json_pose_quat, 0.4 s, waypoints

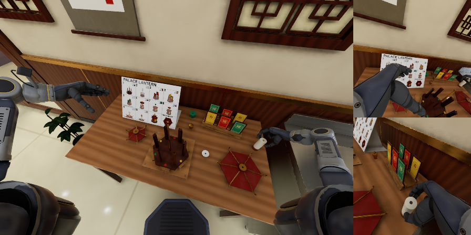R 469 -503 92, -9 36 -93, 97 26 0, 44, tips 15 17 124, 24 77 126, 6 76 125, -10 41 66, -21 39 60. L 489 322 390, -11 -78 -62, -99 14 0, 96, tips 15 12 123, 21 -106 124, 4 -106 125, -13 -107 122, -28 -104 102. Base. Camera 110 0 739, 64 0 -77, 1 -100 0
{"right": {"position": [0.469, -0.503, 0.092], "rotation": [0.148, -0.599, -0.779, -0.116], "gripper": 0.044, "thumb": [0.015, 0.017, 0.124], "index": [0.024, 0.077, 0.126], "middle": [0.006, 0.076, 0.125], "ring": [-0.010, 0.041, 0.066], "little": [-0.021, 0.039, 0.060]}, "left": {"position": [0.489, 0.322, 0.390], "rotation": [0.329, 0.590, -0.679, 0.287], "gripper": 0.096, "thumb": [0.015, 0.012, 0.123], "index": [0.021, -0.106, 0.124], "middle": [0.004, -0.106, 0.125], "ring": [-0.013, -0.107, 0.122], "little": [-0.028, -0.104, 0.102]}, "base": [0.000, 0.000, 0.000]}

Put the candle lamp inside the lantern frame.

{"right": {"rotation": [0.154, -0.599, -0.777, -0.118], "gripper": 0.030, "thumb": [0.015, 0.023, 0.124], "index": [0.024, 0.067, 0.126], "middle": [0.006, 0.067, 0.125], "ring": [-0.010, 0.040, 0.066]}, "left": {"position": [0.489, 0.323, 0.389], "rotation": [0.332, 0.591, -0.677, 0.285]}}
